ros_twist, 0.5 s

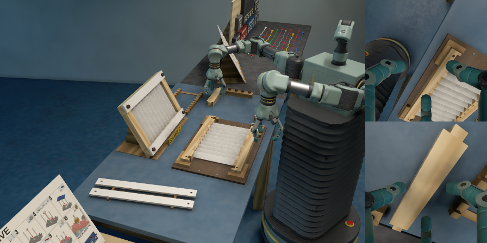R 220 -630 869, 0 0 -100, 47 -88 0, 68, tips 0 -42 147, 36 21 147, -36 21 147. L 586 42 1031, 0 0 -100, 100 -4 0, 68, tips 0 42 147, 37 -21 146, -36 -21 146. Base. Camera 1714 896 1886, -55 -67 -50, -77 64 0

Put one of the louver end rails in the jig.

right_twist: {linear: {x: -0.001, y: -0.001, z: -0.031}, angular: {x: 0.00, y: 0.00, z: 0.00}}
right_gripper: {position: 0.068}
right_thumb: {thumb_x: 0.000, thumb_y: 0.000, thumb_z: 0.000}
right_index: {index_x: 0.000, index_y: 0.000, index_z: 0.000}
right_middle: {middle_x: 0.000, middle_y: 0.000, middle_z: 0.000}
left_twist: {linear: {x: 0.000, y: 0.000, z: 0.000}, angular: {x: 0.00, y: 0.00, z: 0.00}}
left_gripper: {position: 0.068}
left_thumb: {thumb_x: 0.000, thumb_y: 0.000, thumb_z: 0.000}
left_index: {index_x: 0.000, index_y: 0.000, index_z: 0.000}
left_middle: {middle_x: 0.000, middle_y: 0.000, middle_z: 0.000}
cmd_vel: {linear: {x: 0.000, y: 0.000}, angular: {z: 0.000}}
